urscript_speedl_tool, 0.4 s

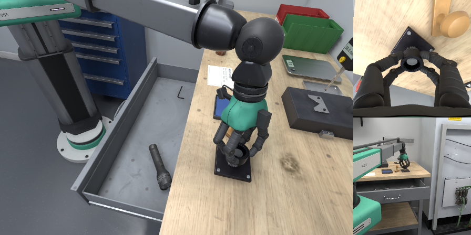R 169 362 233, 11 97 -23, 89 0 46, 32, tips 19 -24 146, 18 24 146, -18 24 146, -18 -24 146. Camera 571, 4 73 68, 100 -6 0

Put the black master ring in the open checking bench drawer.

speedl(in_tool([-0.013, 0.000, -0.051, 0.00, 0.00, 0.00]), a=5)
rq_move(221)
set_thumb([0.000, 0.011, -0.005])
set_index([0.000, -0.016, -0.010])
set_middle([0.000, -0.017, -0.010])
set_ring([0.000, 0.017, -0.010])
